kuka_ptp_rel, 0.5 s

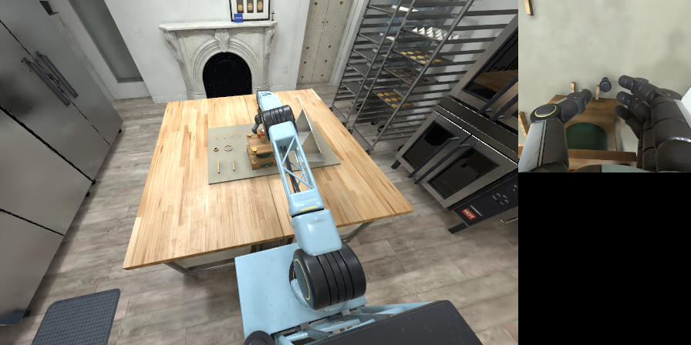R joints 0 72 -12 40 12 69 79, 991 -62 1003, 0 0 -100, 5 -100 0, 42, tips 0 -34 176, 30 31 178, 0 32 178, -30 31 178. Torso joints 645. Base. Camera 15 186 1792, 62 -14 -77, -22 -98 0

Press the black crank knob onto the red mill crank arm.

PTP_REL {A1 0.11, A2 1.19, A3 0.07, A4 -0.65, A5 0.06, A6 -0.52, A7 0.02}
GRIP(42.6)
